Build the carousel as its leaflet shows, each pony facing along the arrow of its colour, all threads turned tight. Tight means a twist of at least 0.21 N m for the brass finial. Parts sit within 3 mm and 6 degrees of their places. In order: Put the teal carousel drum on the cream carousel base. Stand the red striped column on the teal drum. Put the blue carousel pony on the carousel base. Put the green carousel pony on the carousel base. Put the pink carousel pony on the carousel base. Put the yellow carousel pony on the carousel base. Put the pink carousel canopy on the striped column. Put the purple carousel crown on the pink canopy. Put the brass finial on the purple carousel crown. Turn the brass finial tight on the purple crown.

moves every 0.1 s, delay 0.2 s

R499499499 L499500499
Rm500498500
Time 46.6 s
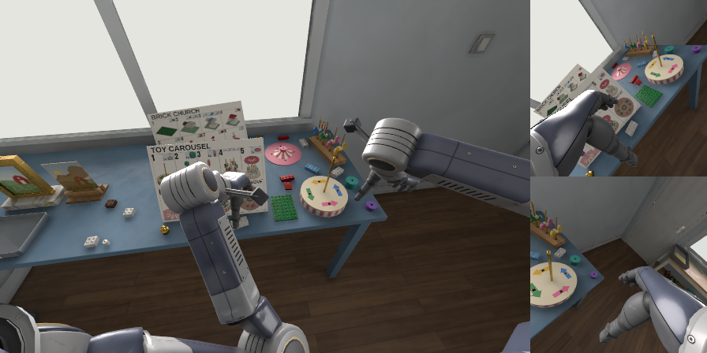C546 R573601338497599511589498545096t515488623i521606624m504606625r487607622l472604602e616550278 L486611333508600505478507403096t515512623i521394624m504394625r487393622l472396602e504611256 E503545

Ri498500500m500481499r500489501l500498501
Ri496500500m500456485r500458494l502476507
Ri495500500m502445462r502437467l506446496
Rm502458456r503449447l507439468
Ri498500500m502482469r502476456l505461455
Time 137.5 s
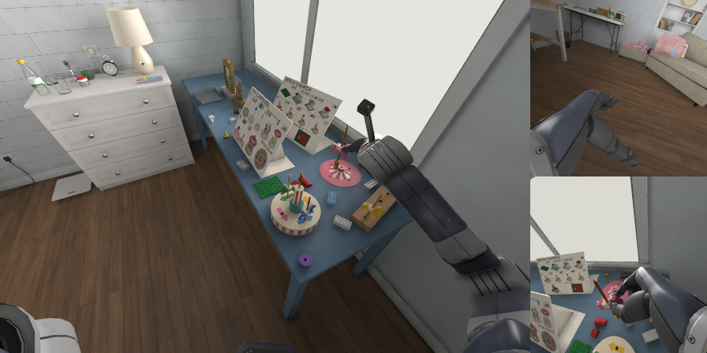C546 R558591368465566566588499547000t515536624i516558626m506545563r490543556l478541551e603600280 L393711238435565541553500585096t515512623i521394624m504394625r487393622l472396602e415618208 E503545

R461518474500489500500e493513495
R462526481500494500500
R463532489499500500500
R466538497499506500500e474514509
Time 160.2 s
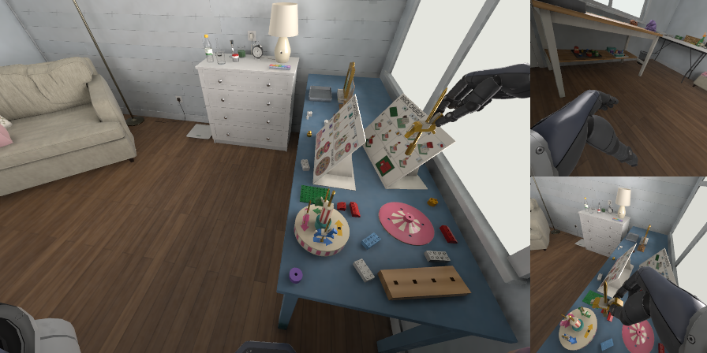C546 R596557352453588505512501599002t515532624i516554626m506545563r490542556l478542551e625556260 L392711238435564541553500585096t515512623i521394624m504394625r487393622l472396602e413618209 E503545

B488482530
B482471547
B478463558
B476459564
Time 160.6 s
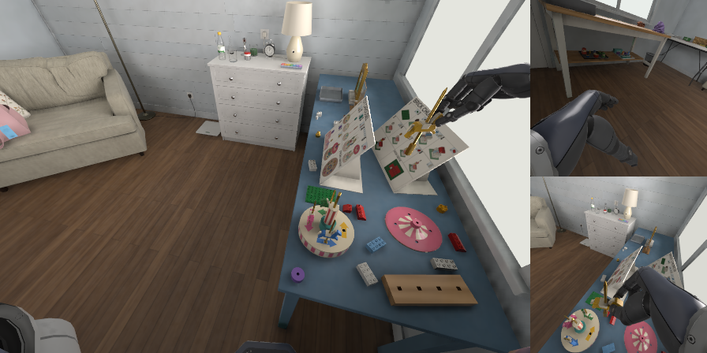C546 R597557352453588505512501599002t515532624i516554626m506545563r490542556l478542551e630556259 L394711237436565541553500585096t515512623i521394624m504394625r487393622l472396602e419618204 E503545

B477460565
B479463561
B482469551
B487478537
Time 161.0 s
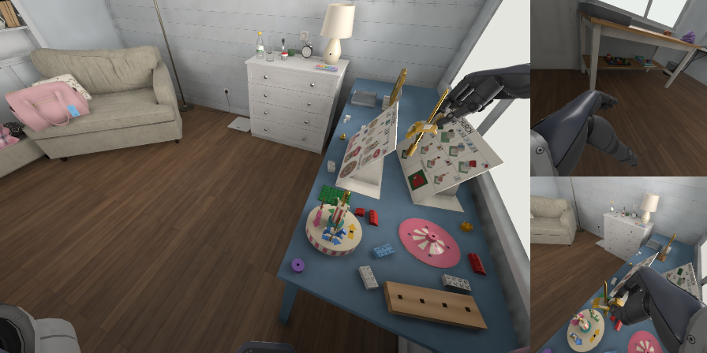C546 R597557352453588505512501599002t515532624i516554626m506545563r490542556l478542551e627556262 L392711238435564541553500585096t515512623i521394624m504394625r487393622l472396602e416618206 E503545

B493488520
hold
hold
hold
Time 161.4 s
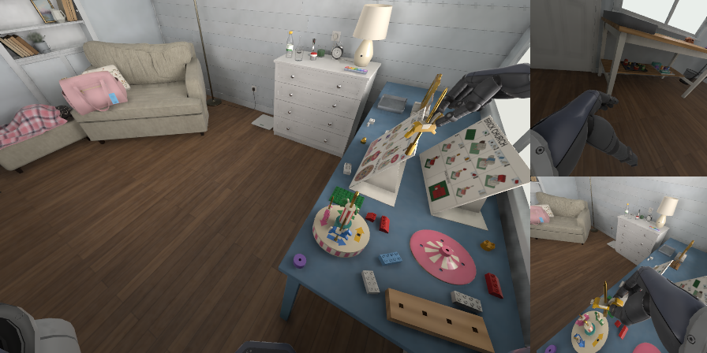C546 R596557352453588505512501599002t515532624i516554626m506545563r490542556l478542551e625556260 L392711238435564541553500584096t515512623i521394624m504394625r487393622l472396602e413618209 E503545

hold
hold
hold
hold
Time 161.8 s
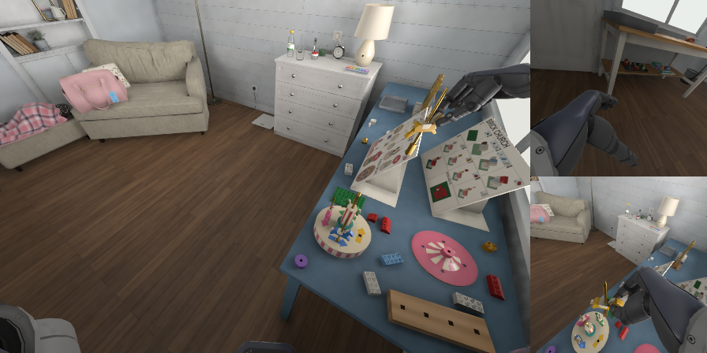C546 R597557352453588505512501599002t515532624i516554626m506545563r490542556l478542551e627556259 L393711238435565541553500585096t515512623i521394624m504394625r487393622l472396602e415618208 E503545

hold
hold
R498504498500498500500
R498511498500495500500
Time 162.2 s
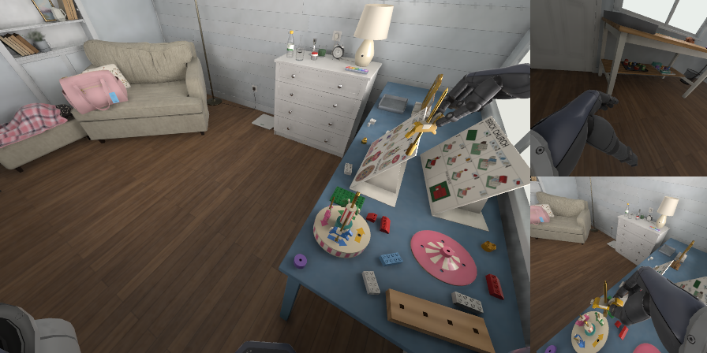C546 R597557352453588505512501599002t515532624i516554626m506545563r490542556l478542551e626556259 L392711238435564541553500585096t515512623i521394624m504394625r487393622l472396602e415618208 E503545

R497521497500491500500
R495529497500487500500
R493536497500484500500e498525504
R493539497500483501500e497525504
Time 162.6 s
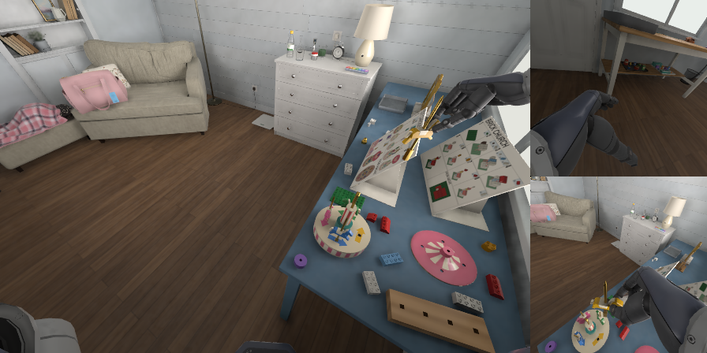C546 R596564351453588500502501600002t515532624i516554626m506545563r490542556l478542551e626563260 L392711238435564541553500585096t515512623i521394624m504394625r487393622l472396602e415618208 E503545

R493541497500483501500e496524505
R493542497501482500500
R493542497501482500500
R493541497500482500500
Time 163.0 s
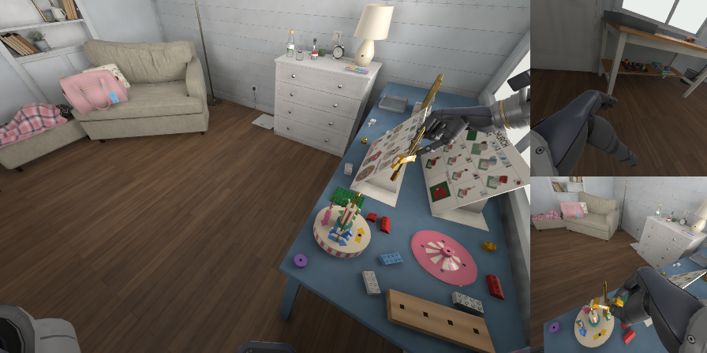C546 R593582350453588488477501597002t515532624i516554626m506545563r490542556l478542551e624573263 L392711238435564541553500585096t515512623i521394624m504394625r487393622l472396602e414618208 E503545

R493541497500482500500e491517511
R493542496500482500500e491514511
R493543496500482500500e490513513
R492543497500482500500e488513514
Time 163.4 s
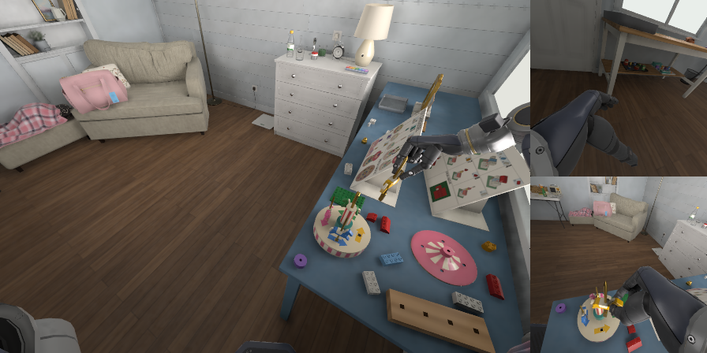C546 R591598349457587477454500589002t515532624i516554626m506545563r490542556l478542551e621580266 L392711238435564541553500585096t515512623i521394624m504394625r487393622l472396602e414618208 E503545

R493544497500484500500e488513514
R494544497501487500500e489513512
R496540498501491499500
R497535498500494499500
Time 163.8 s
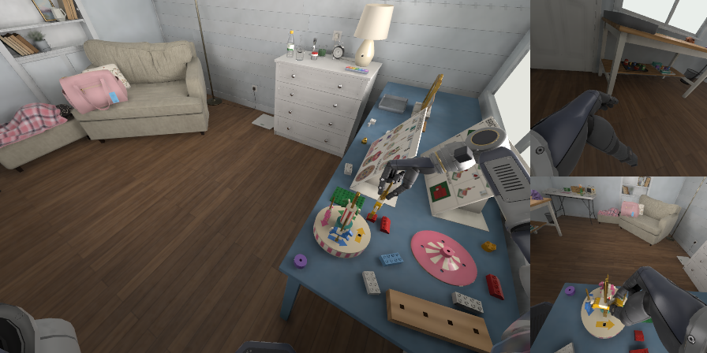C546 R588618347464587467433500574002t515532624i516554626m506545563r490542556l478542551e617586272 L392711238435564541553500585096t515512623i521394624m504394625r487393622l472396602e415618208 E503545

R498527498500497500500t502514496i502487496r500501500
R499520499
R500514499
R500510499
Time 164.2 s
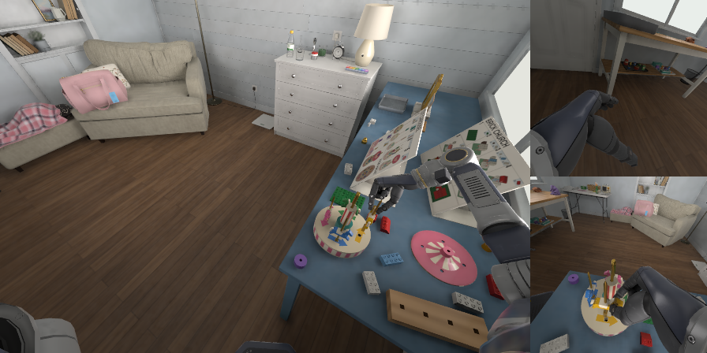C546 R587635347467587464425500567002t515532624i516554626m506545563r490542556l478542551e612592275 L392711238435565541553500585096t515512623i521394624m504394625r487393622l472396602e415618208 E503545

R500507499
R499504499
hold
R500500500
